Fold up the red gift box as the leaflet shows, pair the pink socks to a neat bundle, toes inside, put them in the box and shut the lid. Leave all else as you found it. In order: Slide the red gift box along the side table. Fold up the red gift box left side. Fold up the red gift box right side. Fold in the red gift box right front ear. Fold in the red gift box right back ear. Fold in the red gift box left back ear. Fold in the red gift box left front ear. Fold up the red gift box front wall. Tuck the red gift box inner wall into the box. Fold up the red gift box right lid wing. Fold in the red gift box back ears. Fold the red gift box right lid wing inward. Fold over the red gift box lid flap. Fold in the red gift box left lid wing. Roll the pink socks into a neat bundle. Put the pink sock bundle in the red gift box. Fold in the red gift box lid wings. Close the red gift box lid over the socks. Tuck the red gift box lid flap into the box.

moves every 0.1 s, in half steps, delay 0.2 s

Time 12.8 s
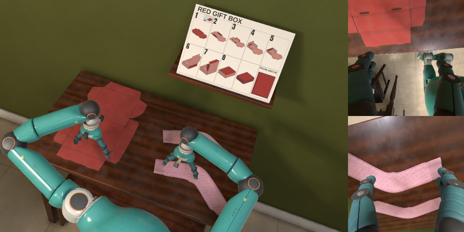C548 R553836474500600501411500545126t500425646i512574647m488574647e610790428 L456819480500600500589500455126t500575645i512426647m488426647e392785453

hold
B500501500
B500503501
B500507501
B500510502
B500514503
B500517504
B500520504
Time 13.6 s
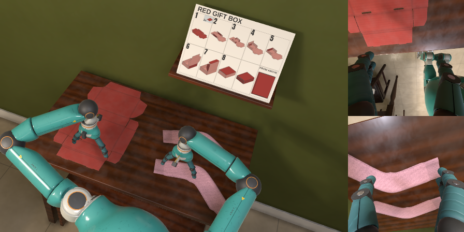C548 R550836475500600501411500545126t500425646i512574647m488574647e608790429 L454819481500600500589500455126t500575645i512426647m488426647e390785454

B500522504
B500525505
B500527506
B500530506
B500532506
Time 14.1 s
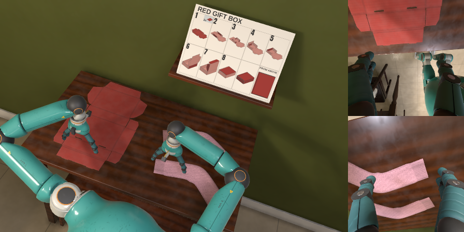C548 R539836481500600501410500543126t500425646i512574647m488574647e597790436 L442819485500600500590500457126t500575645i512426647m488426647e378785457

B499534507
B499536507
B500537507
B500538508
B500539508
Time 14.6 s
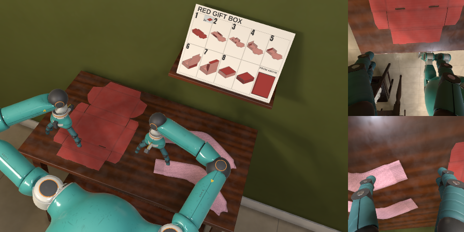C548 R520836490500600501409500541126t500425646i512574647m488574647e579790446 L423819491500600500591500459126t500575645i512426647m488426647e360785462

B500540508
B500540508
B499539508
B499539508
B500538508
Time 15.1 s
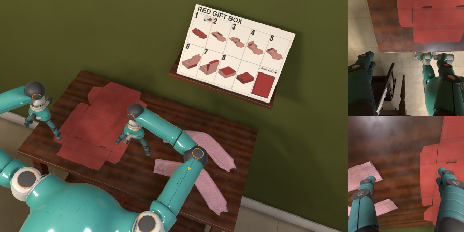C548 R497836500500600501408500538126t500425646i512574647m488574647e558790458 L401819498500600500592500462126t500575645i512426647m488426647e339785467

B500537508
B500536507
B500535507
B500533506
B500531506
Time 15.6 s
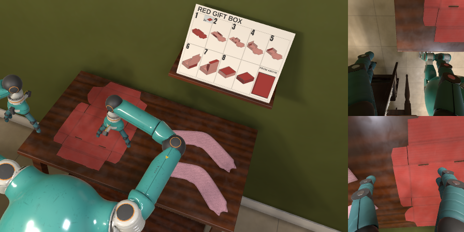C548 R475836509500600501407500536126t500425646i512574647m488574647e537790469 L379819505500600500593500464126t500575645i512426647m488426647e317785471

B500528506
B500526506
B500523505
B499520504
B499518503
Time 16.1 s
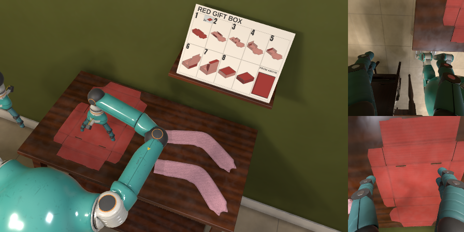C548 R457836515500600501406500534126t500425646i512574647m488574647e520790477 L361819509500600500594500466126t500575645i512426647m488426647e301785474

B500515503
B500511502
B500508502
hold
hold
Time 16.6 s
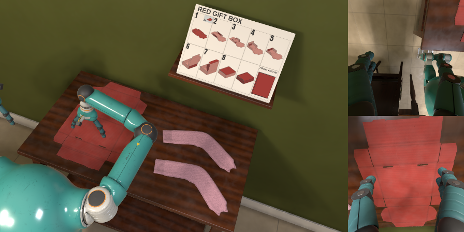C548 R447836519500600501405500532126t500425646i512574647m488574647e511790481 L351819511500600500595500468126t500575645i512426647m488426647e291785476

hold
hold
hold
hold
Rt500512505i500494503m500494503
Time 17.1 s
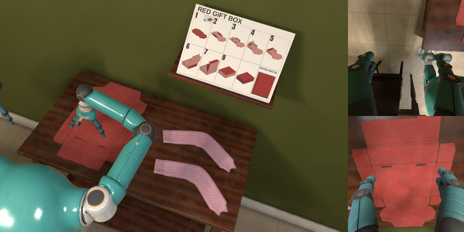C548 R446836519500600501405500532126t500425646i512574647m488574647e510790481 L350819511500600500595500468126t500575645i512426647m488426647e290785476

Rt500539510i500482507m500482507
Rt500571506i500459510m500459510
Rt500592488i500447507m500447507
Rt500581475i500451502m500451502
hold
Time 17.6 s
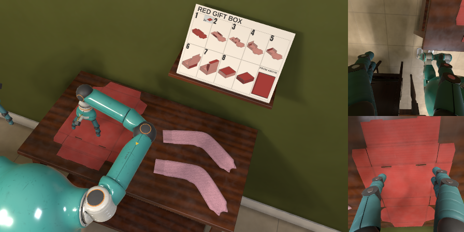C548 R446836519500600501405500532082t500459655i512558653m488558653e510790481 L350819511500600500595500468126t500575645i512426647m488426647e290785476

Rt500517489i500493500m500493500
Rt500511493i500488497m500488497
Rt500501498i500482488m500482488
Rt500487503i500481470m500481470
Rt500481502i500490459m500490459
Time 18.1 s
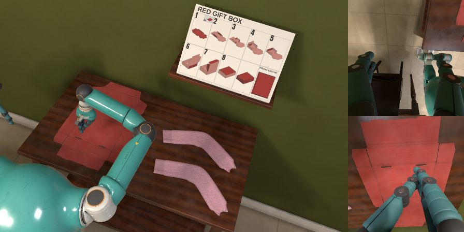C548 R446836519500600501405500532000t500521644i512524657m488524657e510790481 L350819511500600500595500468126t500575645i512426647m488426647e290785476

Rt500481502i500495462m500495462
Ri500501476m500501476
Rt500481510i500499482m500499482
Rt500481513i500498485m500498485
Rt500480514 Lt500497500i500496498m500496498
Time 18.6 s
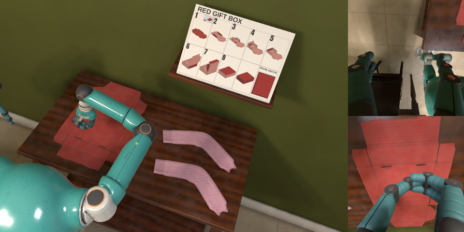C548 R446836519500600501405500532000t500525628i512515625m488516625e510790481 L350819511500600500595500468126t500575645i512426647m488426647e290785476

Lt500499499i500483491m500483491
Rt500478517i500497489m500497489 Lt500483505i500478487m500478487
Rt500477518i500498489m500498489 Lt500469507i500479486m500479486
Rt500476518 Lt500469507i500484489m500484489
Ri500499489m500499489 Lt500465502i500490493m500490493
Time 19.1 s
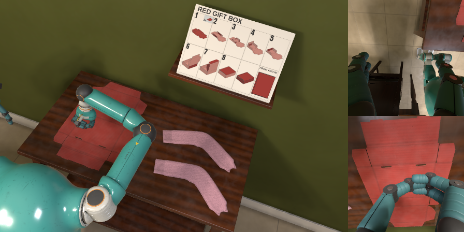C548 R446836519500600501405500532000t500527623i512518621m488518621e510790481 L350819511500600500595500468126t500567648i512410638m488410638e290785476

Lt500464496i500495496m500495496
Ri500498489m500498489 Lt500466494
Rt500475520i500500490m500500490 Lt500468492
Rt500475519 Lt500471488i500497497m500497497
Rt500474520 Lt500474487
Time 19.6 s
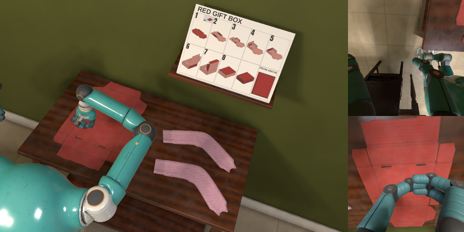C548 R446836519500600501405500532000t500527622i512518620m488518620e510790481 L350819511500600500595500468096t500513648i512400631m488400631e290785476

Ri500500490m500500490 Lt500481487
Ri500501490m500501490 Lt500487488
Rt500473521 Lt500492489
R509514505501500502500 Lt500494488
R522530509503500505500 Lt500495487
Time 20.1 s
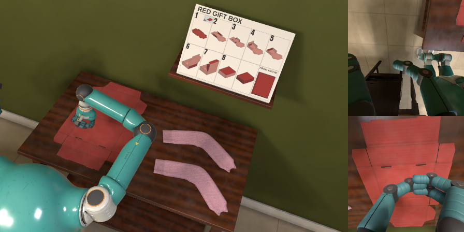C548 R446836519500600501405500532000t500527621i512519619m488519619e510790481 L350819511500600500595500468066t500482632i512399630m488399630e290785476

R541550517502500509500t500472522i500498490m500498490 Lt500495485
R552566522502500513500 Lt500496484
R558576524504500516500t500473521
R558576524506500514500t500472522
R549564519505500512500
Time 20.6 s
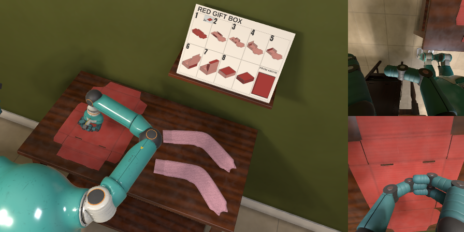C548 R454846522494600502406493532000t500527620i512519619m488519619e518797478 L350819511500600500595500468057t500473612i512399630m488399630e290785476

R537548515503500509500t500473521e530526478
R520526508t500472522
R508510502
Rt500473521
Rt500473522
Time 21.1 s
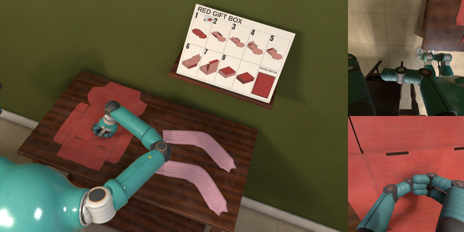C548 R465861527484599505407483532000t500527620i512519619m488519619e528807472 L350819511500600500595500468056t500472605i512399630m488399630e290785476

R500500500
R500504500
R500508500t500473521
R500510500t500473522
R500510500
R500510500
R500510500t500471523
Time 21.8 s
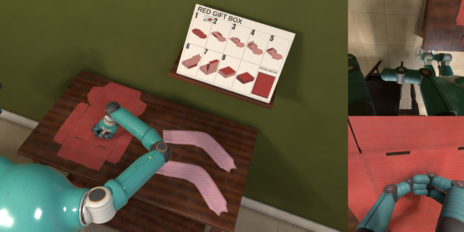C548 R465863527484599506407483532000t500527620i512519619m488519619e528808472 L350819511500600500595500468056t500472605i512399630m488399630e290785476

R500514500t500467525
R500500500t500463527
Rt500459529
Rt500455530i500501490m500501490
Rt500462527
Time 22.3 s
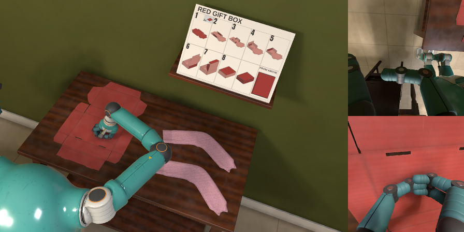C548 R465863527484599506407483532000t500527621i512519619m488519619e528808472 L350819511500600500595500468056t500472605i512398630m488398630e290785476

R500502500t500458528
Rt500454529
Rt500449531 Lt500508516
Rt500446532 Lt500512520
Rt500443532 Lt500512519
Rt500441531 Lt500508512i500498498m500498498
Rt500439531i500498488m500498488 Lt500504506
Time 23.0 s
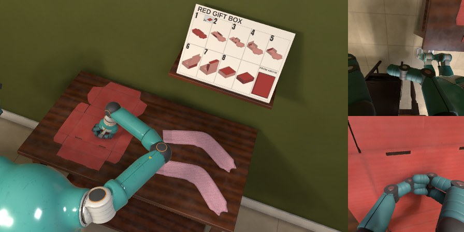C548 R465863527484599506407483532000t500528624i512519620m488519620e528808472 L350819511500600500595500468064t500480621i512398630m488398630e290785476

Ri500500488m500500488
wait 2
Rt500438531i500498487m500498487
hold
Ri500500488m500500488
Rt500437530i500497487m500497487
Ri500500488m500500488
Rt500436530i500497487m500497487
Ri500500488m500500488 L502500501
Rt500436531i500497487m500497487 L504502499499498498500
Ri500500488m500500488 L507502496498496493500
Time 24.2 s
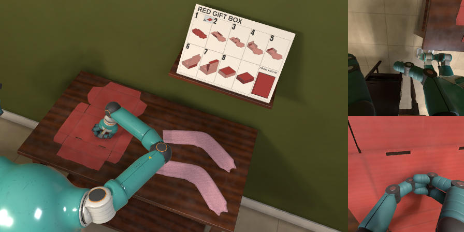C548 R465863527484599506407483532000t500529626i512520621m488520621e528808472 L350819511500600500595500468070t500485629i512399630m488399630e290785476

Ri500497487m500497487 L510504495495494490500
Rt500435530i500499488m500499488 L514504494493492488500
Rt500461523i500496487m500496487 L519504493493490483500
Rt500467519i500499488m500499488 L524504490491488481500e494512494
Rt500469518 L528504490490486478500e493516496
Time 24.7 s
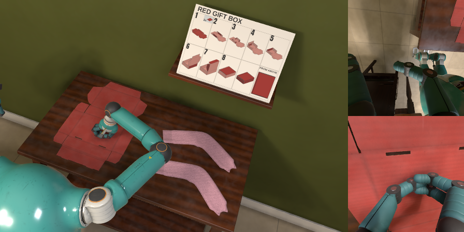C548 R465863527484599506407483532000t500530627i512521621m488521621e528808472 L353819510506600497596493472070t500485629i512399630m488399630e290785475

Rt500467521i500496487m500496487 L530502490487484473500e492516491
Rt500464524 L535498490484482470500e493512489
Rt500460526 L538494491483480468500e491512487
Rt500457528 L540490491479476466500e489516486
Rt500453529 L543486494476474461500e489524488
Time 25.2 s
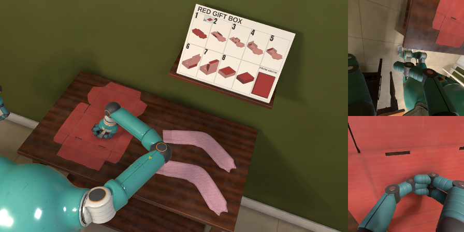C548 R465863527484599506407483532000t500530623i512521620m488521620e528808472 L361820507530595488594469488070t500485629i512399630m488399630e288789472

Rt500449530 L544478499475472459500e489528488
Rt500445531 L545472503471468458500e489530488
Rt500441531 L543464509466468454500e491528489
Rt500440531i500500488m500500488 L541458517461466450500e491532489
Ri500497487m500497487 L535452523457464449500e492538491
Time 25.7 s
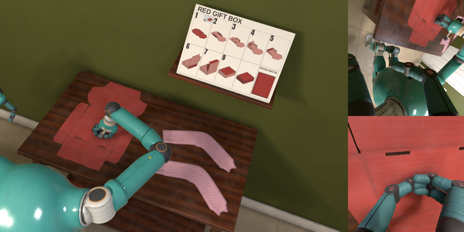C548 R465863527484599506407483532000t500529624i512520620m488520620e528808472 L375813506568571480573437525070t500485629i512399630m488399630e284796469

Ri500500488m500500488 L529446534453464448500e492546493
Ri500497487m500497487 L522444546447464446500e494550498
Ri500500488m500500488 L512444556443464447500e496548499
Ri500497487m500497487 L503446566437466445500e498550501
Rt500439531i500500488m500500488e500502500 L493454577431468444500e501558504
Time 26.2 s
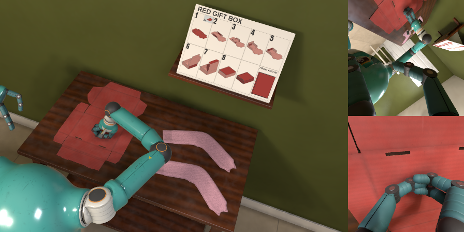C548 R465863527484599506407483532000t500529625i512520621m488520621e528808472 L384800514595528485530433568070t500485629i512398630m488398630e283805468

Ri500497487m500497487 L485466590428470443500e504560507
Ri500500487m500500487 L481482599423474443500e509560513
Ri500497487m500497487 L479502604418478446500e512562516
Rt500437530i500499487m500499487 L482522609414480447500e518564522
Ri500497487m500497487 L490544610411484448500
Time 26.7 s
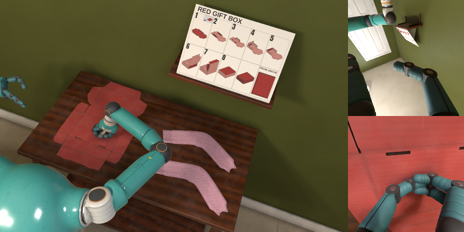C548 R465863527484599506407483532000t500529625i512520621m488520621e528808472 L382788536596476513484488598070t500485629i512398630m488398630e284819470

Rt500437531i500499487m500499487 L509558603413488455500
Ri500497487m500497487 L538558589427490474500
Ri500499487m500499487 L566540564452488498500
Rt500436530i500496487m500496487 L580516539478486523500
L579502522495484543500e520436558
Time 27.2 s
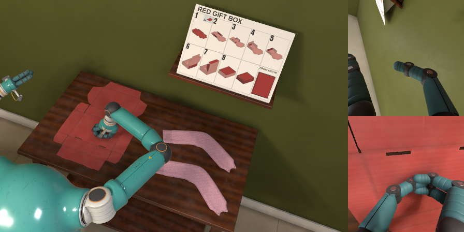C548 R465863527484599506407483532000t500530626i512521621m488521621e528808472 L383799565579465550484567572070t500485629i512398630m488398630e290833479

L565500513505482554500e520426552
L547504512505482558500e515428540
Ri500499487m500499487 L522508517506482556500e517434532
Ri500496486m500496486 L501510523504480556500e519450529
Rt500437530 L489514524502482557500e516460524
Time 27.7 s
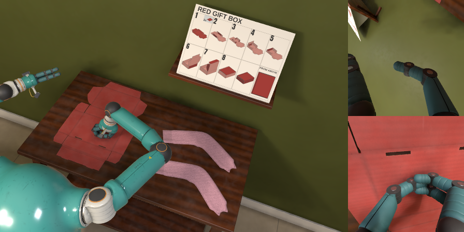C548 R465863527484599506407483532000t500530626i512521621m488521621e528808472 L402802572577497564450560562070t500485629i512398630m488398630e296820494

Rt500431530 L482516519500484556500e520468525
Rt500433530 L475514513497490558500e520468523
Rt500446528i500499487m500499487 L472516504493494556500e519472520
Rt500442528i500496486m500496486e498498501 L471512493493498558500e518470518
Rt500437529e500498500 L471516485491504558500e518474518
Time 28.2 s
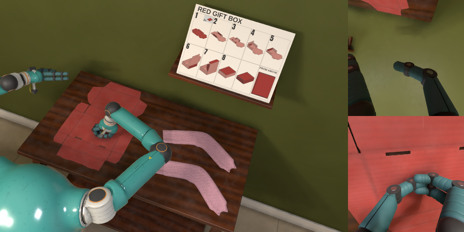C548 R465863527484599506407483532000t500530626i512521621m488521621e528808472 L400808578559532574419524554070t500485629i512398630m488398630e301809501

Rt500436530e500496500 L469516478486508554500e516474515
Rt500435530i500499487m500499487 L472522475480508546500e519476514
Ri500496486m500496486e500498500 L481536473469506534500e521484519
Re500498500 L497556476456502520500e527494527
Rt500434530e500496500 L512568481450496506500e531502530
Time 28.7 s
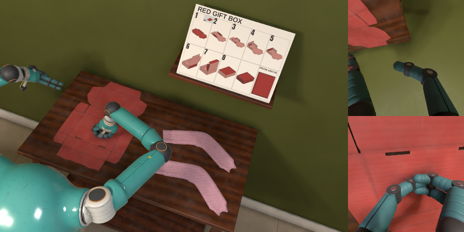C548 R465863527484599506407483532000t500530625i512521621m488521621e527807472 L391813573538564567419487558070t500485629i512398630m488398630e305802505

Re502508499 L522572484449492497500e533506529
Rt500438530 L526568483452488494500e531508528
Ri500499487m500499487 L526560483456486495500e530506526
Rt500434530i500496486m500496486 L524552482459486496500e530502524
Ri500499487m500499487 L523546480463488497500e527504521
